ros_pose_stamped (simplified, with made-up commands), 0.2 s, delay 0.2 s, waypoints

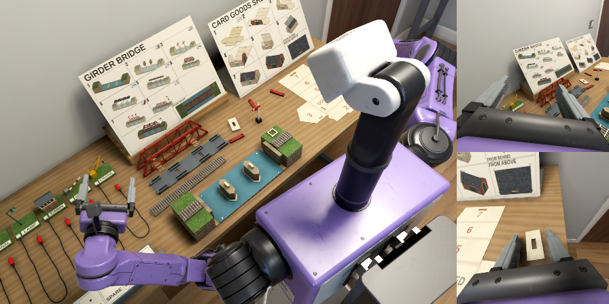R 614 -598 19, 77 30 -56, 36 -93 0, 52. L 428 382 283, 90 -43 -9, -43 -83 -36, 94. Base. Camera -116 315 964, 53 -25 -81, -54 -84 -9
right_pose: {position: {x: 0.6144, y: -0.5984, z: 0.0188}, orientation: {x: -0.868, y: -0.160, z: -0.462, w: 0.086}}
right_gripper: {position: 0.0521}
left_pose: {position: {x: 0.4281, y: 0.3822, z: 0.2829}, orientation: {x: 0.679, y: -0.293, z: 0.673, w: 0.025}}
left_gripper: {position: 0.0940}
base: {forward: 0.0000, left: 0.0000, turn_left: 0.000}

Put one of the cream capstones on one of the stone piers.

right_pose: {position: {x: 0.6147, y: -0.5985, z: 0.0184}, orientation: {x: -0.868, y: -0.159, z: -0.462, w: 0.085}}
right_gripper: {position: 0.0171}
